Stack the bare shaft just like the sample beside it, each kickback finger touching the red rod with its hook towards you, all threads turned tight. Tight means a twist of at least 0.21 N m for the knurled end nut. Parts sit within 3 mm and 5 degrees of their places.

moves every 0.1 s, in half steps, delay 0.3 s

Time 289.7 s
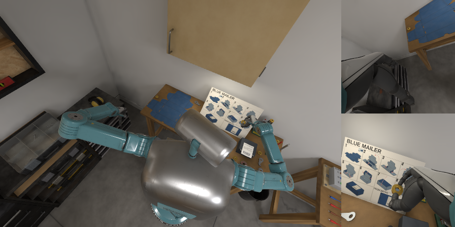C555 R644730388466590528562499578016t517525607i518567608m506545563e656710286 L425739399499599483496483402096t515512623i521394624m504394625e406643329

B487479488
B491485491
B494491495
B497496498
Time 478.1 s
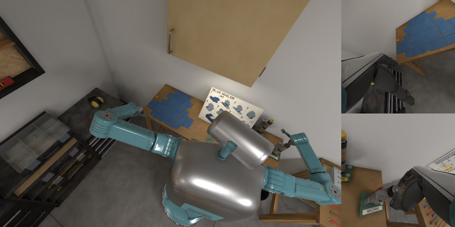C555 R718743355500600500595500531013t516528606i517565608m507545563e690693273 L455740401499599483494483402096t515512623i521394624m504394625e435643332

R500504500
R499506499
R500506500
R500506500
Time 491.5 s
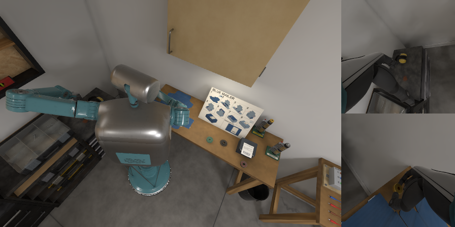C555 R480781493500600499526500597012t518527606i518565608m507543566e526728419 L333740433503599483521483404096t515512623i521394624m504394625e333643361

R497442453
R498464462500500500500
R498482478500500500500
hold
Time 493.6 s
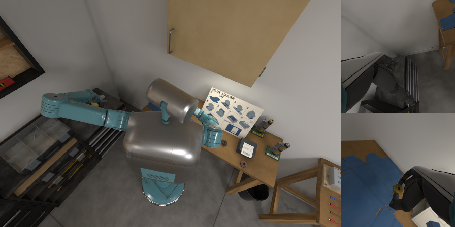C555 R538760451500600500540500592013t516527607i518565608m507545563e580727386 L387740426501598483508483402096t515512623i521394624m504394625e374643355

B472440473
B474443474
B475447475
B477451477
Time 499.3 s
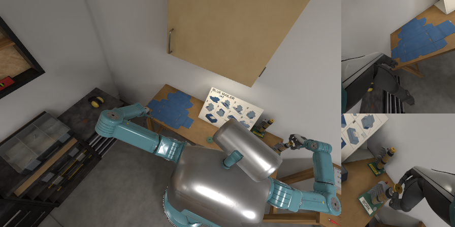C555 R719739355500600500527500596013t518527606i518565608m507545563e690700265 L465740400497599483487483402096t515512623i521394624m504394625e441643333

R500508500
R498510499
R498510499
R500512500
R500500500500500500500
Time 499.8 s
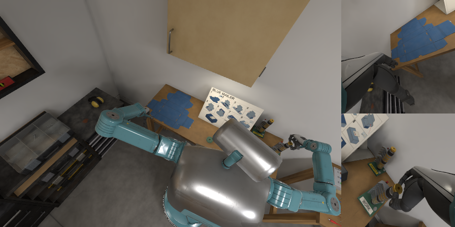C555 R719740355500600500527500596013t518527606i518565608m507545563e690701264 L465740400497599483487483402096t515512623i521394624m504394625e441643333

hold
hold
hold
hold
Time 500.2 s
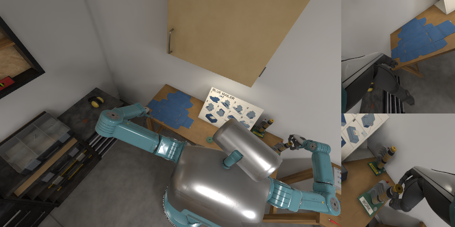C555 R719741355500600500527500596013t518528606i518565608m507545563e690701264 L466740400497599483487483402096t515512623i521394624m504394625e441643333

hold
hold
R498500499
R498502499
R498504499
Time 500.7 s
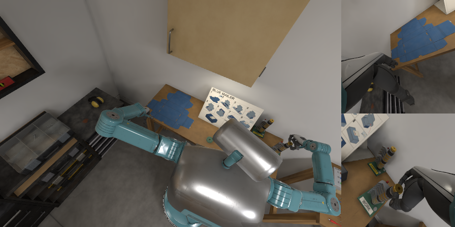C555 R719741355500600500527500596013t517528606i518566608m507545563e690701264 L466740400497599483487483402096t515512623i521394624m504394625e441643333

R500506500
R500506500499500502500
R498504499
hold
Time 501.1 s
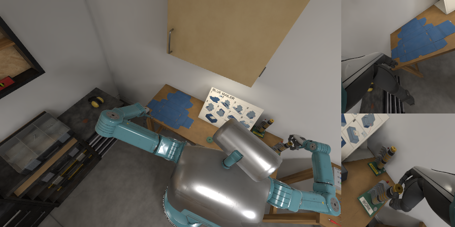C555 R719741355500600500527499596013t517528606i518566608m507545563e690701264 L465740400497599483487483402096t515512623i521394624m504394625e441643333

hold
R497504500
R498506499
Rt500506498
R498508499
hold
R501506498
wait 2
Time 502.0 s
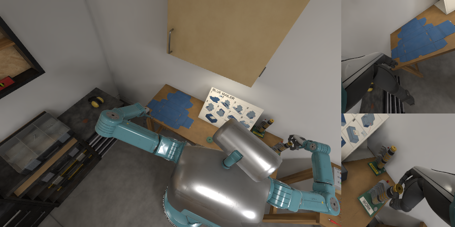C555 R719742355500600500527500596013t517528606i518565608m507545563e689701264 L465740400497599483487483402096t515512623i521394624m504394625e441643333

R498504499
R500502497
hold
R497500497
R498500499
R500502500
hold
R500504500
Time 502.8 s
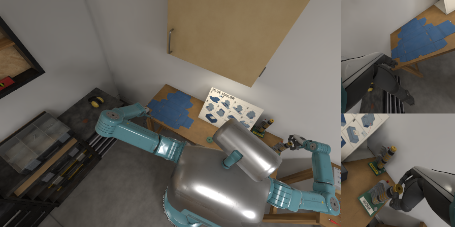C555 R719741355500600500527500596013t517528606i518566608m507545563e689701264 L465740400497599483487483402096t515512623i521394624m504394625e441643333

hold
R498506499
R497504500
R499502502
hold
R500502500
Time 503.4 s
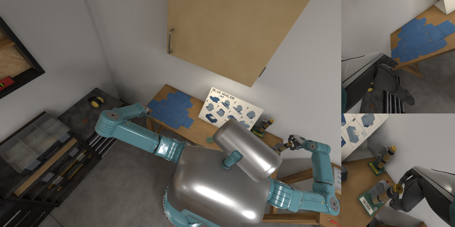C555 R719742355500600500527500596013t517528606i518565608m507545563e689701265 L465740400497599483487483402096t515512623i521394624m504394625e441643333

R500504500
hold
R500506500
hold
R500504500
R502502501
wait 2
R500504500
R500506500
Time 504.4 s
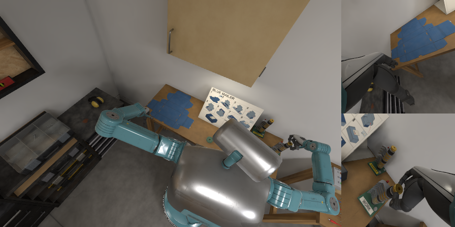C555 R719742355500600500527500596013t517527606i518565608m507545563e689701265 L465740400497599483487483402096t515512623i521394624m504394625e441643333

hold
R503502497
hold
R501502498
R499498494
R499500494
R499500494
R498498496
hold
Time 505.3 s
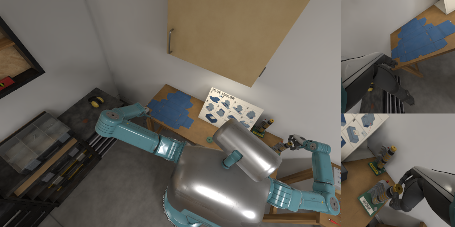C555 R719741355500600500527500596013t517528606i518566608m507545563e690701264 L465740400497599483487483402096t515512623i521394624m504394625e441643333

R500500500
R500502500
R500504500
R501506498
R500506497
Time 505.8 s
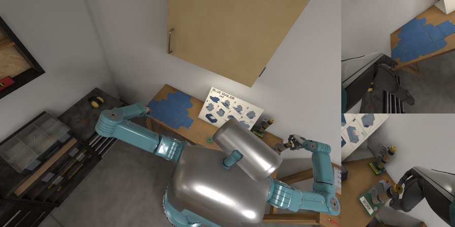C555 R719741355500600500527500596013t517528606i518566608m507545563e690701265 L466740400497599483487483402096t515512623i521394624m504394625e441643333

R497504497
R495502496
R498502499
R502502501
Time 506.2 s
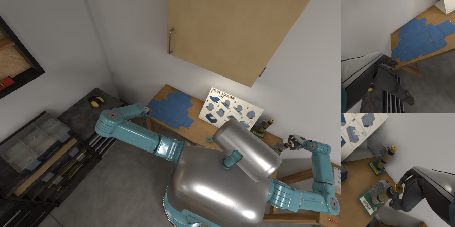C555 R719742355500600500527500596013t517528606i518566608m507545563e689701264 L465740400497599483487483402096t515512623i521394624m504394625e441643333

hold
R500504500
R500506500
hold
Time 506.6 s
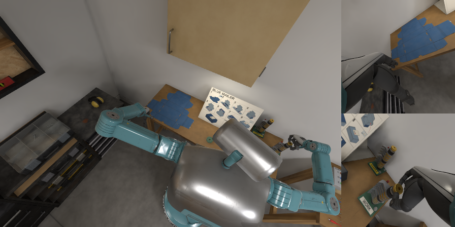C555 R719741355500600500527500596013t517528606i518565608m507545563e689701265 L465740400497599483487483402096t515512623i521394624m504394625e441643333

R496502502
hold
R497502503
R496498505
R497500503
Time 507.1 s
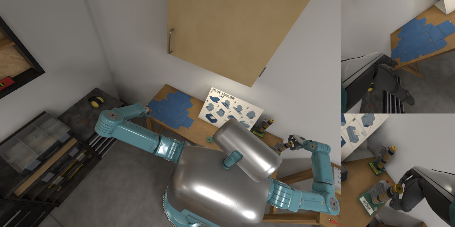C555 R719742355500600500527500596013t517528606i518565608m507545563e689701265 L465740400497599483487483402096t515512623i521394624m504394625e441643333

R499502502
hold
R499504502
hold
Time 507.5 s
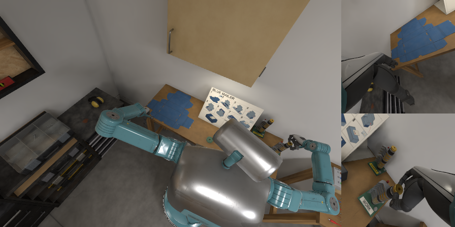C555 R719741355500600500527500596013t517527607i518565608m507545563e689701265 L466740400497599483487483402096t515512623i521394624m504394625e441643333

R500502503
R499500504
hold
R499504502
Rt502507498
R499504502
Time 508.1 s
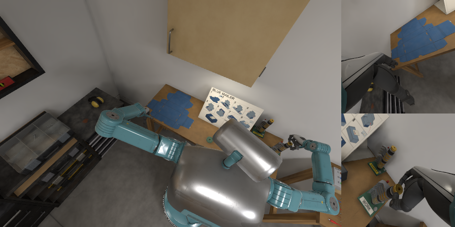C555 R719741355500600500527500596013t517527607i518565608m507545563e689701265 L465740400497599483487483402096t515512623i521394624m504394625e441643333

hold
R500504503
R500502503
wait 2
R500504500
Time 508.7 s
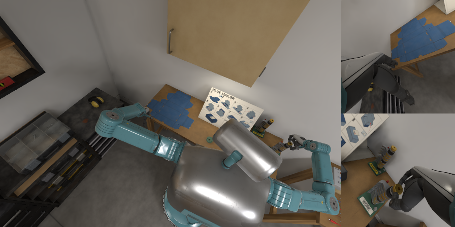C555 R719741355500600500527500596013t518527607i518565608m507545563e689701265 L465740400497599483487483402096t515512623i521394624m504394625e441643333

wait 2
R503502500
R504502501
R503500500
R503498497
R503500500
R503502500
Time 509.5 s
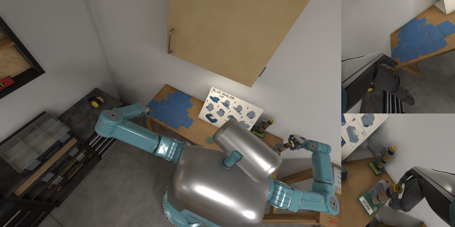C555 R719741355500600500527500596014t518527607i518565608m507545563e689701265 L465740400497599483487483402096t515512623i521394624m504394625e441643333

hold
R500504500
R500506500t499507497
R501506498
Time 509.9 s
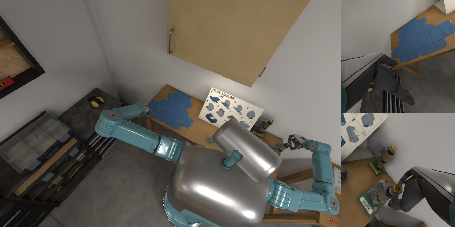C555 R719741355500600500527500596014t519527607i518565608m507545563e689701265 L465740400497599483487483402096t515512623i521394624m504394625e441643333

R503504497
R502500494
hold
R501504498
R500504500
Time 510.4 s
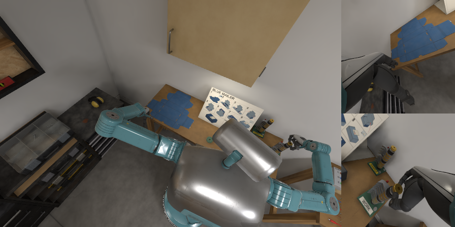C555 R719741355500600500527500596013t518527607i518565608m507545563e689701265 L465740400497599483487483402096t515512623i521394624m504394625e441643333

hold
R501506498
hold
R500504497
R499502494
R500504497
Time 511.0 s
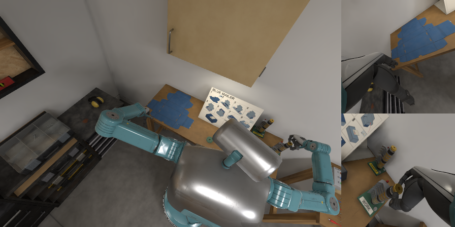C555 R719742355500600500527500596013t518527606i518565608m507545563e689701265 L465740400497599483487483402096t515512623i521394624m504394625e441643333

hold
R500504500
R500506500
R500506497
R498504496
